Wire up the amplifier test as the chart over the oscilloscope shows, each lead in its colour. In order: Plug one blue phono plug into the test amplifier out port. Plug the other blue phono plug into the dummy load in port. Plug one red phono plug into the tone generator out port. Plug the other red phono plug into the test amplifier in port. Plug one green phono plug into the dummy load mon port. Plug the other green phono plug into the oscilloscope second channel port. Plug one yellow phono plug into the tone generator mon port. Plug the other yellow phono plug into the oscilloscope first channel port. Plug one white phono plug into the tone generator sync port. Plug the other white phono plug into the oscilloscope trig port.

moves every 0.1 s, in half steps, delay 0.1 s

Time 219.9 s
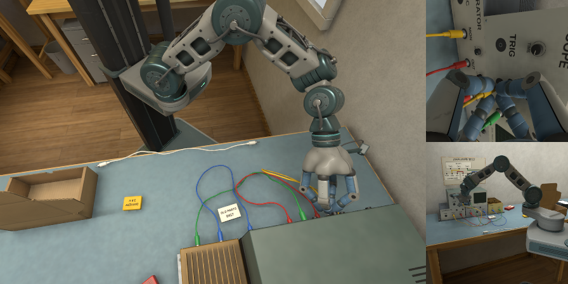C558 R572626281513564425438446443009t500482656i511500652m500510652r482500655e513548357

hold
R501500494
R501500492497500500500e499510496
R501500494485500497500
R499500498471500495500t500510495i491500495m500491495r517500491
R500502503464500495500t500512494i488500493m500488493r520500489
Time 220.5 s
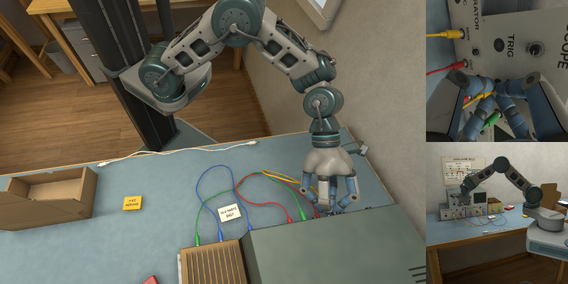C558 R572626280514561422438444445009t500482656i511500652m500510652r482500655e513550357

R500500503465500494500t500516491i483500489m500483489r525500485
R500498500485500497500t500511495i490500494m500490494r518500490
R501498494504500499500
R501498492510500500500t500514493i486500491m500486491r522500487
R502500489507500502500t500517491i482500488m500482488r526500484
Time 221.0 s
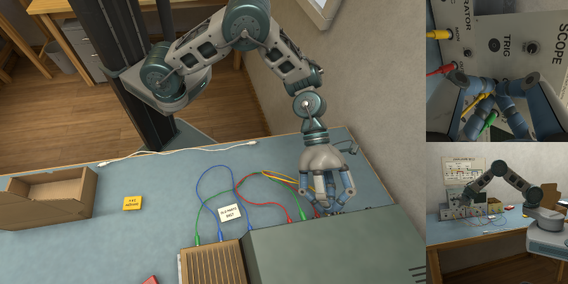C558 R572626280516545412436437456007t500483655i510500652m500509652r483500655e517554360

R503502485t500519489i479500485m500479485r529500481
R503502480t500521487i475500482m500476482r533500477
R501502479t500523485i472500478m500473478r536500473
R503500478i473500479r536500474
R503500478r534500475
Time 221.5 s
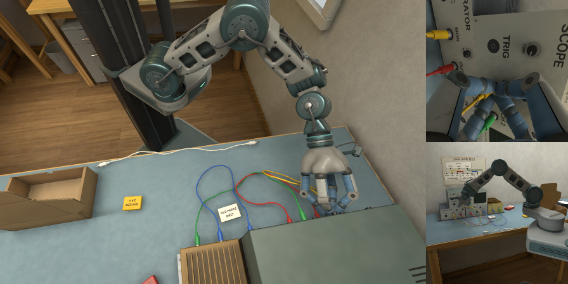C558 R573626278515549414437438453004t500485654i509500652m500508652r484500654e517554359

R504500469
R505500466
hold
R505502466498502497500
R503502468
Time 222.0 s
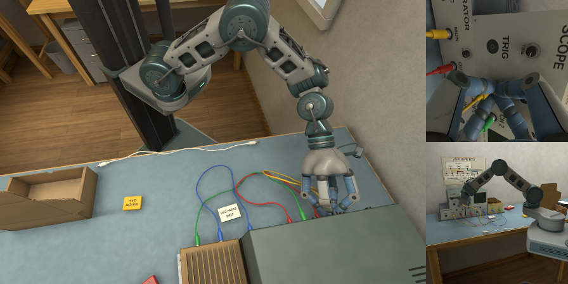C558 R573626278515550415438438452004t500485654i509500652m500508652r484500654e517554358

R503502468
hold
hold
R499502483
R498502497t500521487m500474480
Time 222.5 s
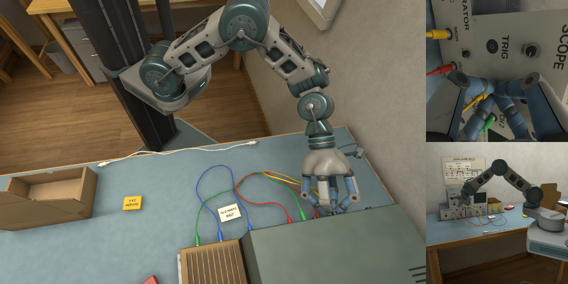C558 R573626278515551415438438452004t500485654i509500652m500508652r484500654e516554358

R499502498t500515492i482500488m500483488r525500484
Rt500502499i500500499m500501500r507500497
Rt500492503i514500505m500515505r492500503
R499502496t500490503i515500505m500516505r490500503
R500504497t500490503i514500505r489500503
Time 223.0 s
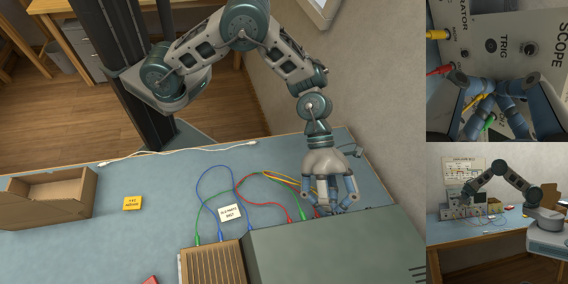C558 R573625278515549414436438454009t500483655i512500652m500511653r483500655e516553359

Rt500492502i514500505m500515505r491500502
R500502493t500498501i515500506m500515506r495500502
R497500490t500501500i515500506m500515506r500500501
R496494495i516500506m500516506r502500500
R496488501i517500506m500517506r503500499
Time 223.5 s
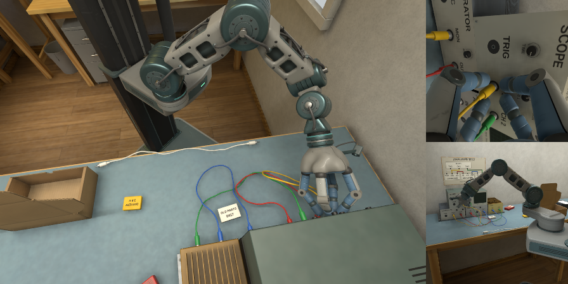C558 R573626279515549414437438454027t500473658i518500654m500518654r472500658e517554359

R493478513i516500505m500516505
R488472524i514500504m500514504
R480472540t500501500
R475476557500496500500t500503500i493500499m500493499r503500500
R466484561503486500500t500506498i484500495m500484495r508500497
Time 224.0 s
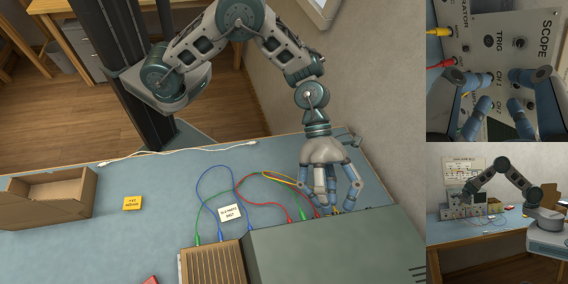C558 R570620284515549414436438454042t500474658i536500660m500536660r475500657e513549363

R461492558504478502500t500502500i488500497m500488497r502500500
R460498550504470502500t500506498i487500495m500487495r508500497
R467502545504464502500t500510495i483500492m500483492r515500493
R466506541504462502500t500499501i500500501m500500501r498500502
R466508538507462502500t500495502r494500503
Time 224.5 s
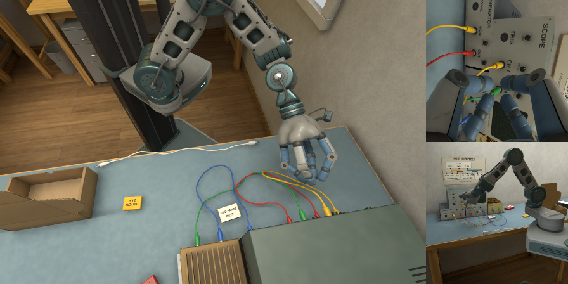C558 R563618298530550419446439442021t500480656i520500656m500520656r481500656e496538367

R468512540505462504500
R468512540505462504500
R469516539505462504500
R468516537505462504500i501500500m500501500r499500500
R470518536505462504500e431494485
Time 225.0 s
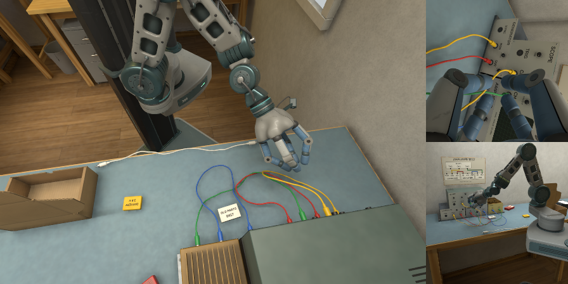C558 R554621310556554437473440424025t500478657i522500658m500522658r479500657e476532365

R470520536504462505500r499500500e431498485
R470522536504460505500e439498483
R471522535504460505500e443500481
R473522533502462503500e453506481
R471524535502462503500e460510478
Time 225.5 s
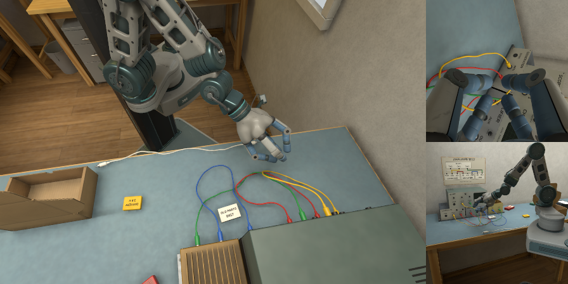C558 R547627320571558461503442418026t500478657i522500658m500522657r478500657e460531362

R474526535502460503500
R474526532504460505500
R475526529504460505500
R476526528502460503500
R478526527500464503500
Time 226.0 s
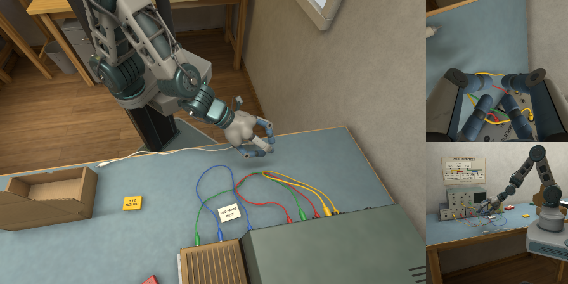C558 R540633330578562487532444423026t500478657i522500658m500522657r477500657e454534355

R479524526500468503500
R481524525501470504500
R481524525502474503500
R481524525501482502500
R481524525500488500500
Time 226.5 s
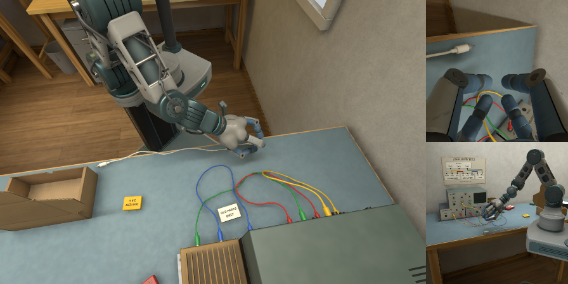C558 R534640338576564509553446435026t500478657i522500658m500522657r477500657e453538347

R485520519500492500500
R491514514
R495506506
hold
hold
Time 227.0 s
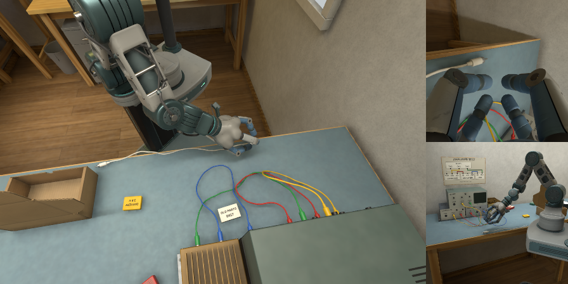C558 R531644342576564514557446439026t500478657i522500658m500522657r477500657e454541345

hold
R504504505
R508508511
R515514519
R517518522498502501500
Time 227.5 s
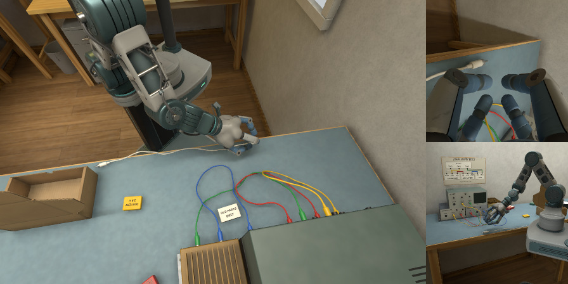C558 R532645343576564514557446438026t500478657i522500658m500522657r477500657e455541345

R515518523
R514518522500502500500
R513522517
R511524514500502500500e523516500
R508526511e518518501
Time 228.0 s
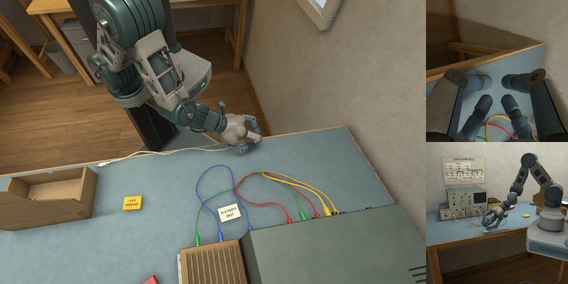C558 R536650349576564513556446438026t500478657i522500658m500522657r477500657e462543345

R504528509
R501530504
R501526502
R500518500
R500512500
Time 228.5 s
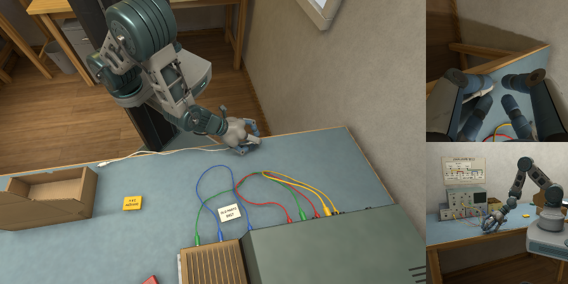C558 R537657350576564512556445438026t500478657i522500658m500522657r477500657e467549343

hold
R500504500
R500504500501500502500
Rt500499501r499500501
hold
Rt500502500i494500498m500494498r504500499
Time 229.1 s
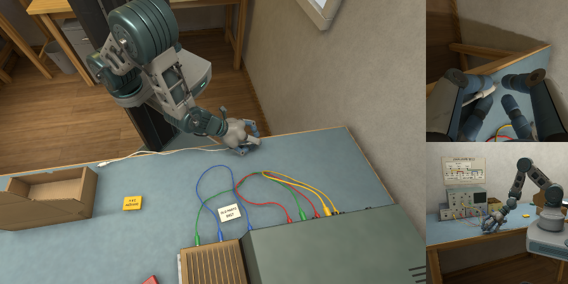C558 R537658350576564512556446437025t500478657i522500658m500522657r478500657e468550343

Rt500510495i482500491m500482491r516500492
Rt500517491i473500484m500473484r526500485
Rt500514492i480500488m500480488r522500487
Rt500507497i496500498m500496498r511500494
hold
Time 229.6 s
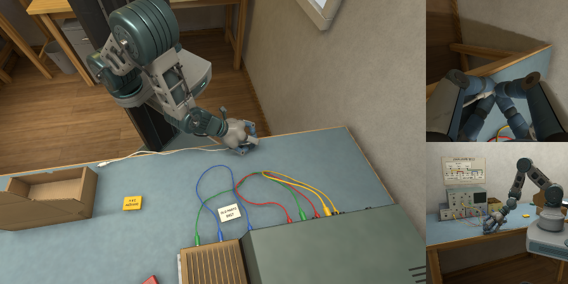C558 R537659350576564512556446437008t500482655i509500651m500509651r483500655e468550343

Rt500507496i495500497m500495497r513500493
Rt500508496i494500497m500494497
hold
hold
R500492503i493500496
R500484503
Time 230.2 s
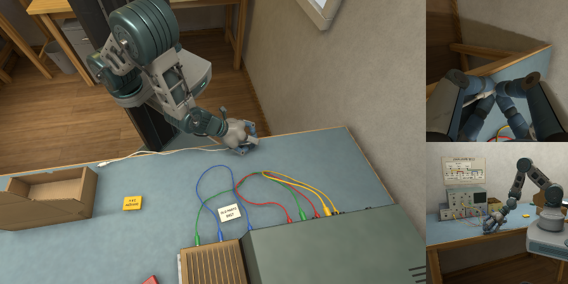C558 R537659350576564512556446437010t500481655i510500652m500510652r482500655e468550343

R500472507
R504460505
R511450502
R520448497
R536458485
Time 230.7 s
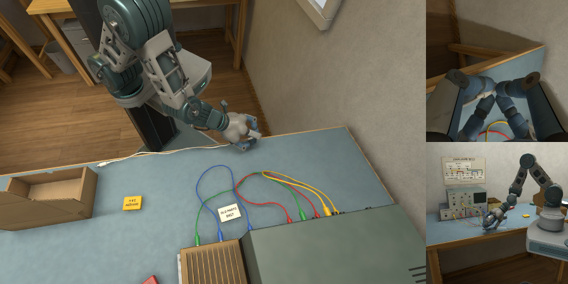C558 R538650351576564512556446437010t500481655i510500652m500510652r482500655e464543347

R551470474
R565484463500504500500
R574494459500508500500
R576500465500518500500
R574500471500530500500t500511495i490500494m500490494r517499491
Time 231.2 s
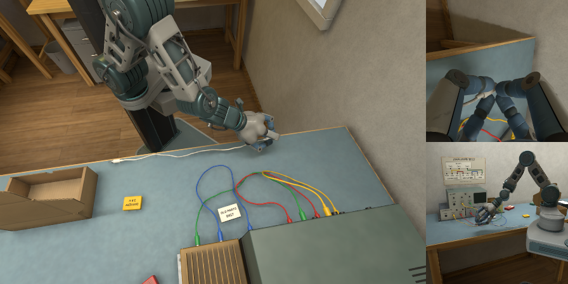C558 R551644344576565511555446436010t500481655i510500652m500510652r482500655e468541347

R568500481499538498500t500513493i486500491m500487491r521499488e551498537
R560500487499540498500t500516491i483500489m500483489r524499485e545498546
R557500489497542500500t500518490i481500487m500481487r527499483
R558498491497542500500t500520488i478500484m500478484r530499479
R561498494500540500500t500521487i476500482m500476482r532499477
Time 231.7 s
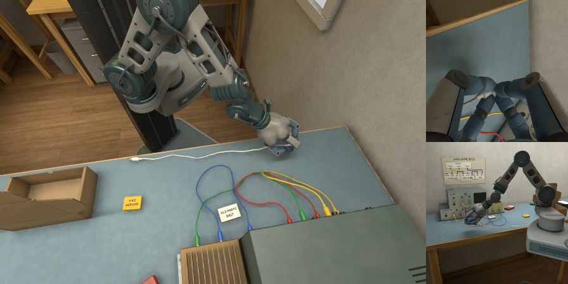C558 R569644338575565487533446422008t500482655i509500652m500509651r483500655e481541355

R560498492500540500500
R558498491497540500500t500520488r532499478
R557500489497540500500
R556500485497540500500
R554500479499542498500
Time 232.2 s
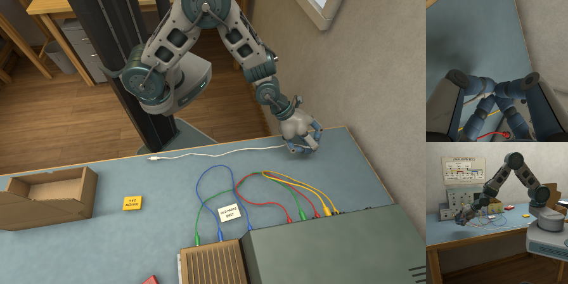C558 R584644334566565462504446416007t500483655i509500651m500509651r483500655e498545366

R552500473500542500500
R547500466498540501500
R538500458498538501500
R532500453499538498500
R526502448499540498500t500518489i479500484m500479484r529499480
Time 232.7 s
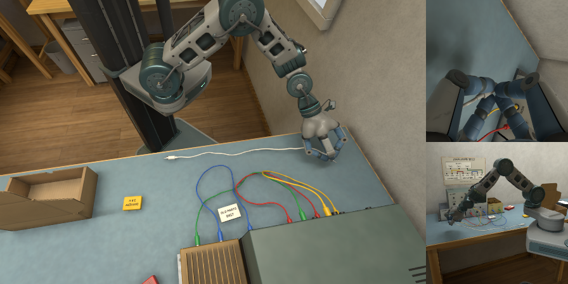C558 R596644326549565441475446420007t500483655i509500651m500509651r483500655e516553372

R522504446498540501500t500519489i478500483m500478484r530499479
R519506445498538501500t500520488i476500482m500476482r532499477
R519508445500538500500
R516510442499534498500t500518490i479500485m500479485r529499481
R517510439499530498500t500521488i476500482m500476482r532499477
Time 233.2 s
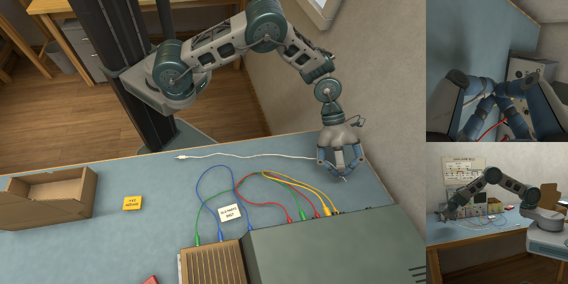C558 R602645311525565428448446433007t500483655i509500651m500509651r483500655e531565372

R513512437500520500500
R512512440500510500500t500518490i479500485m500479485r529499481
R508510448t500517490i480500486m500481486r528499482
R507508460t500513493i486500491m500486491r522499487
R505506471t500512494i487500492m500487492r520499488
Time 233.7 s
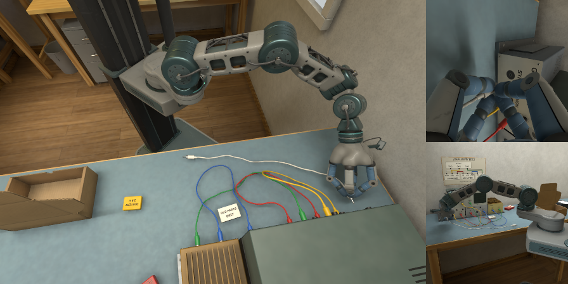C558 R605648296513565425438446443007t500483655i509500651m500509651r483500655e541576368

R505504481t500507497i495500497m500495497r513498493
Rr513498494
Rr513498494
Rr513498493
Rm500494497r513498493
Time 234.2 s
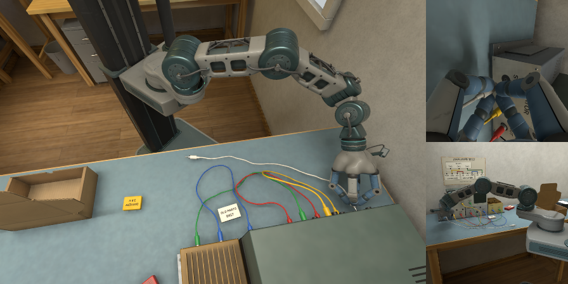C558 R606649291514565425438446442009t500482655i510500652m500510652r482500656e541578366

Rr513498493
R500500497t500507497m500495497r513498493
R502500493500502500500i495500497r513498493
R502502489r513498494
R502502489r512498494
R502500489r512498494
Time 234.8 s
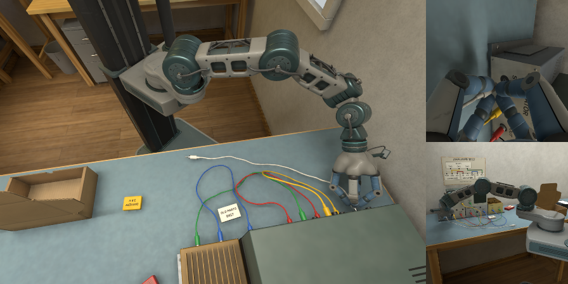C558 R606649290513565425438446443010t500481656i510500652m500510652r482500656e542579365

R502500489r512498493
R501500492r512498493
R501500492r512498493
Rr512498494
R501500494r512498494
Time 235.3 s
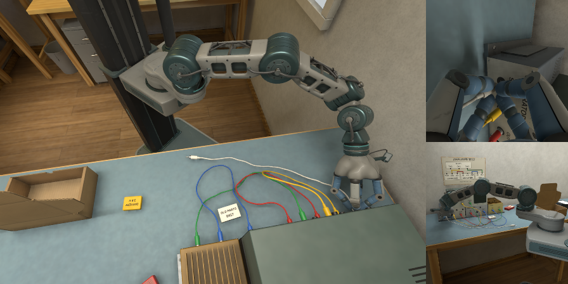C558 R606649287513565425438446443010t500481656i510500652m500510652r482500655e542580364

Rr512498494
Rr512498494
Rr512498494
Rr512498494
Rr512498494
Rr512497494
R502500496r512497494
R502500493497500500500r512497494
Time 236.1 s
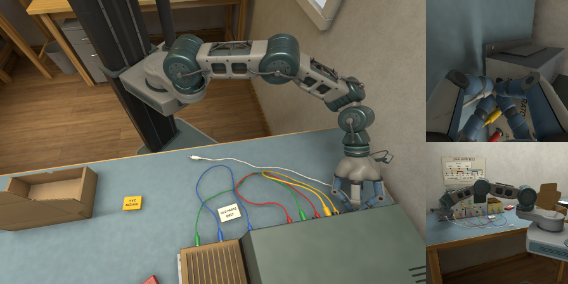C558 R606649287513565425438446443010t500481656i510500652m500510652r482500655e542581364

R501500494486502498500r512497494
R500500497472502496500t501510495i491500495m500491495r516497492
R500502500464500492500t501513493i487500492m500487492r520497489
R500500500465500494500t501516491i482500488m500483488r525497485
R499498496483500498500t501519489i478500484m500478484r530498480
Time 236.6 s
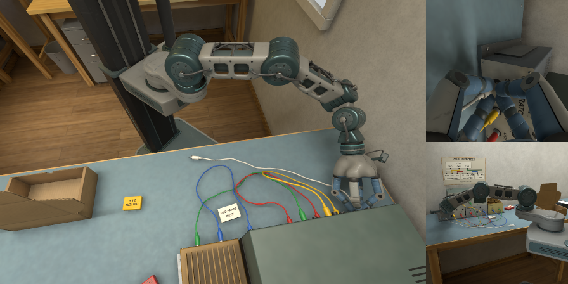C558 R607649287514552416436440452009t500482655i510500652m500510652r482500655e544585367

R501498492503500500500t501521487i475500481m500475481r533498477
R499496488510500500500t500523485i474500479m500474479r534500474
R500498487507500500500t500522486m500474480
R503500485r534500475
R503500480
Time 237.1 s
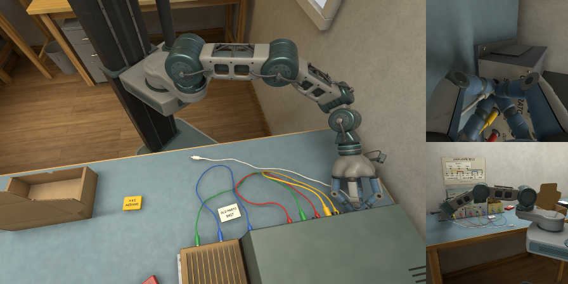C558 R607649286514550415436439453006t500483654i508500651m500509651r484500654e545586367

R501500479
R502500476
R504500469
R505500464
R503500468
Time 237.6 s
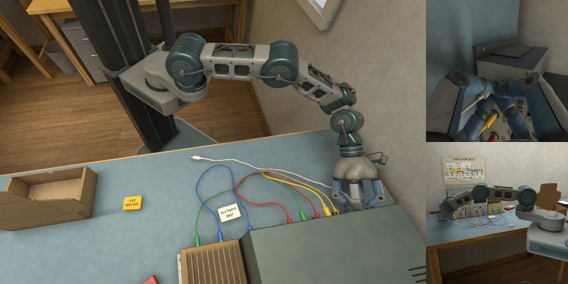C558 R607649284514551415436439453006t500483654i508500651m500508651r484500654e545588366

R503500465
hold
hold
R501504484
R498504497t500520488i475500480m500475480r533500476
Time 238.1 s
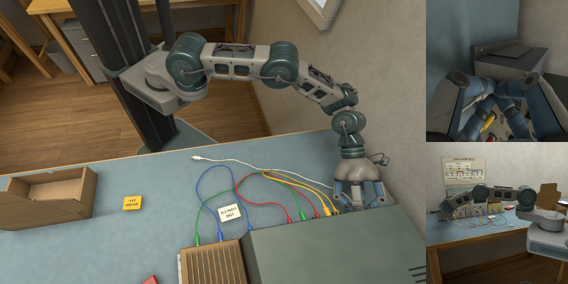C558 R607649284514552416437439452005t500485653i508500651m500508651r484500654e545588366

R496504498t500513493i484500489m500484489r524500485
R499504498t500501500i502500500m500502500r506500497
Rt500491504i516500506m500516506r491500503
R499504496t500489504i517500506m500517506r489500504
R499504496t500488504i516500506r488500504
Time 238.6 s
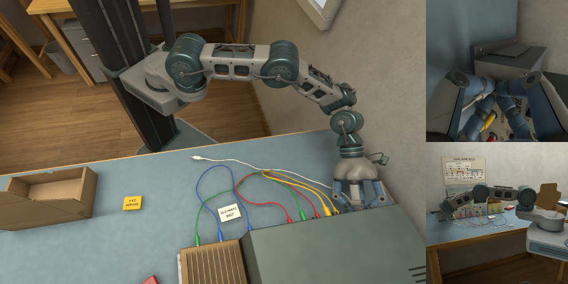C558 R607648284515550415436439453012t500481655i512500652m500512652r482500655e545587366

Ri516500506m500516506r490500503
Rt500499501i516500506m500516506r493500502
R496498488t500501500i517500506m500516506r499500500
R494494495t500502499i517500505m500517505r503500499
R492488506i517500505m500517505e491490502
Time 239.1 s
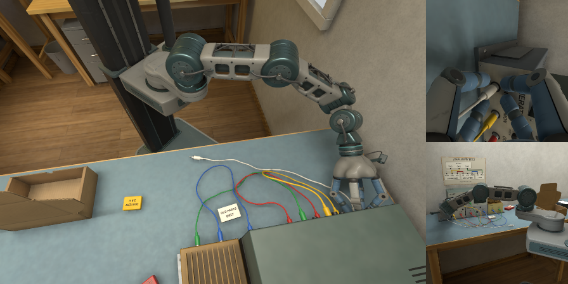C558 R607649286515550415436439453029t500473658i521500655m500521655r470500658e545587367

R490480523i516500505m500516505e490480510
R487476543e487470520
R487470568i501500501m500500501
R483464586t500504500i489500498m500489498r504500500
R476458594i487500497m500487497
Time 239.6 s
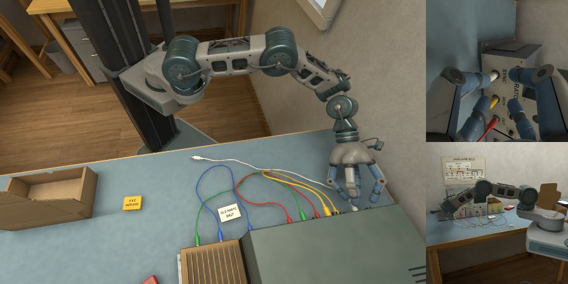C558 R604643296515550415436439453043t500474657i536500660m500536660r474500658e542580371

R466458597t500501500i491500497m500491497r501500500
R455462592t500504498i488500495m500488495r508500497
R443468584t500499500i498500499m500498499r501500500
R430474573t500504499i493500498m500493498r507500498
R420478566t500507497i490500496m500490496r511500495
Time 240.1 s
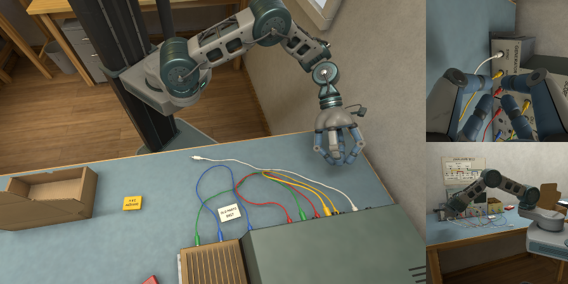C558 R594633320515550415436439453024t500478656i522500656m500521656r479500656e534566383

R409484559501506502500t500510495i485500493m500485493r515500492
R403488551501512502500t500497502i504500502m500504502r494500502
R409494539502524503500
R423498528504536502500r489500505
R437500520504542502500
